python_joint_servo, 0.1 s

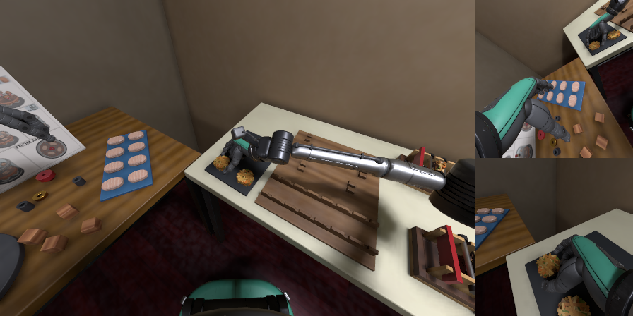R joints 73 45 -84 113 41 -42 88, 495 27 23, -6 59 -80, 99 10 1, 44, tips 15 6 124, 15 87 125, 6 43 74, -10 40 66, -22 39 60. L joints 70 123 -49 126 124 -59 -20, 346 394 220, 0 -1 -100, -90 43 0, 96, tips 15 12 123, 21 -106 124, 4 -106 125, -13 -107 122, -28 -104 102. Torso joints 235. Base. Camera 143 -3 425, 67 -2 -74, -3 -100 0
right.servo_j([1.275, 0.779, -1.462, 1.980, 0.722, -0.740, 1.541])
right.gripper.move(0.044)
right.move_thumb(0.015, 0.006, 0.124)
right.move_index(0.015, 0.087, 0.125)
right.move_middle(0.006, 0.043, 0.074)
right.move_ring(-0.010, 0.040, 0.066)
right.move_little(-0.022, 0.039, 0.060)
left.servo_j([1.218, 2.154, -0.849, 2.195, 2.170, -1.038, -0.342])
left.gripper.move(0.096)
left.move_thumb(0.015, 0.012, 0.123)
left.move_index(0.021, -0.106, 0.124)
left.move_middle(0.004, -0.106, 0.125)
left.move_ring(-0.013, -0.107, 0.122)
left.move_little(-0.028, -0.104, 0.102)
torso.move(0.235)
base.move(0.000, 0.000, 0.000)

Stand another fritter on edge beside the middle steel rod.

right.servo_j([1.274, 0.778, -1.461, 1.980, 0.719, -0.741, 1.541])
right.gripper.move(0.042)
right.move_thumb(0.015, 0.009, 0.124)
right.move_index(0.015, 0.084, 0.125)
right.move_middle(0.007, 0.043, 0.074)
right.move_little(-0.021, 0.039, 0.060)
